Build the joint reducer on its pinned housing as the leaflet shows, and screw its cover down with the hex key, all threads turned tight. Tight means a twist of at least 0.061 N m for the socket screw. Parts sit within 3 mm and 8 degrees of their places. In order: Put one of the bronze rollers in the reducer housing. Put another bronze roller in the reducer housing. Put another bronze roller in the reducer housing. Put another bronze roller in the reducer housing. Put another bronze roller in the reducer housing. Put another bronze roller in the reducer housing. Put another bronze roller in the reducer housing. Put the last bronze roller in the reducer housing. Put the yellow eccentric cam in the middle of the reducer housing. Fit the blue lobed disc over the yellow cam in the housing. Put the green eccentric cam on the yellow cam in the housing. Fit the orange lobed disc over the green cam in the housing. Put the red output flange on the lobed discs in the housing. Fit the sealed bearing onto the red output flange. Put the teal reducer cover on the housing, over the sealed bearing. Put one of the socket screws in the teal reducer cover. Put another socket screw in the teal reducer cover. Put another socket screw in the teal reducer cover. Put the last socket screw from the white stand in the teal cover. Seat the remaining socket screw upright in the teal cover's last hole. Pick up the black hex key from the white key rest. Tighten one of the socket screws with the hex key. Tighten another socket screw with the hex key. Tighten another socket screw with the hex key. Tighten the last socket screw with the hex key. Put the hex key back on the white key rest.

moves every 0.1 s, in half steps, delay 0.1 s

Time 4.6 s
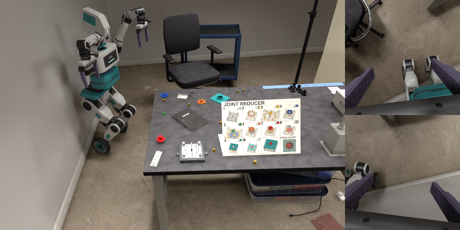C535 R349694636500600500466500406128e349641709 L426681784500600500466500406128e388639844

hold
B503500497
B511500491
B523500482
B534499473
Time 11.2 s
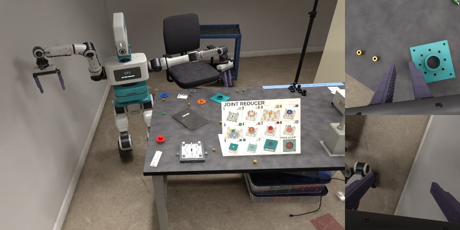C535 R288694612500600500403500478128e350641652 L598731663519595477425499434030e532693723

L575522513496492494500
L547512507498496494500
L524502500498498494500
hold
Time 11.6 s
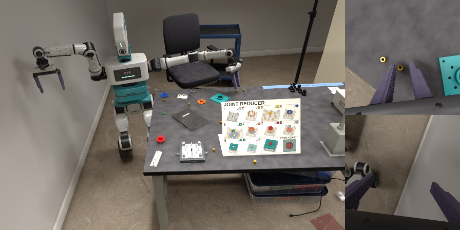C535 R288694612500600500403500478128e350641652 L612736667523594476428500431030e531690716

hold
hold
L500506500
L500512502
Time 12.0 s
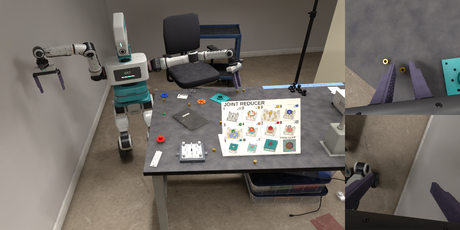C535 R288694612500600500403500478128e350641652 L613736666524594475428500431030e531691717

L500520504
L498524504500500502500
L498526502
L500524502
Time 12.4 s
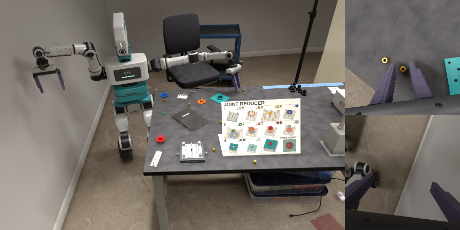C535 R288694612500600500403500478128e350641652 L612741667524594475428500431030e532693719

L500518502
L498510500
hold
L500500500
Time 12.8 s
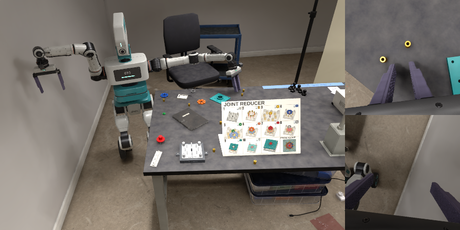C535 R288694612500600500403500478128e350641652 L612744667523594475428500431030e532695720

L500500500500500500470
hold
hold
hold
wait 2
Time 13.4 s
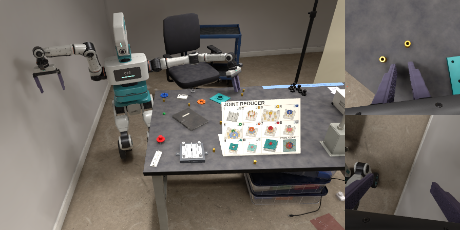C535 R288694612500600500403500478128e350641652 L612744667523594475428500431004e532695720

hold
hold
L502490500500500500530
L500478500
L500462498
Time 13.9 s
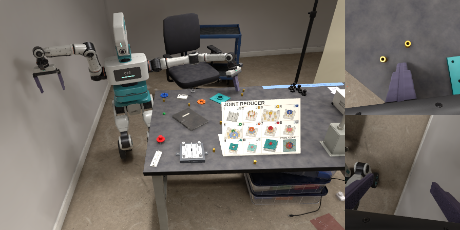C535 R288694612500600500403500478128e350641652 L612743667523594475428499431000e532694719

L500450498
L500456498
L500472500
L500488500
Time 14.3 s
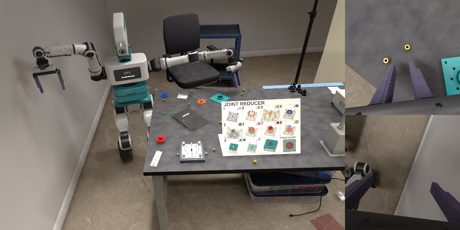C535 R288694612500600500403500478128e350641652 L612733667523594475428499431030e531689715

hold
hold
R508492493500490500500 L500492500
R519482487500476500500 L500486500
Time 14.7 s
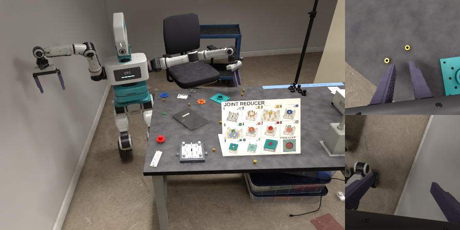C535 R288694612500600500403500477128e350641652 L612732667523594475428500431030e531689714

R535468480500456500500 L500484500
R548456471500440500500 L500486500
R556448464500432500500e495488516 L500492500
R558446462500428500500e487488515
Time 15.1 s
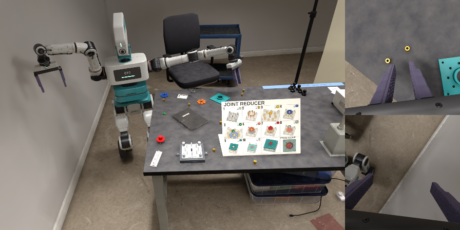C535 R297686607499600500418500443128e351639655 L612729667523594475428499431030e530687712

R556446464500428498500
R552452468500436498500
R538466475498452498500
R523478484498470498500
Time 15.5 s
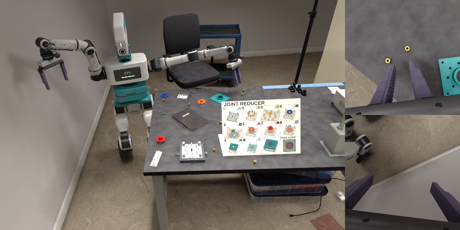C535 R309674599499600500457500410128e348638655 L612729667523594475428500431030e530687712

R512490493500486498500
R504498498
hold
hold
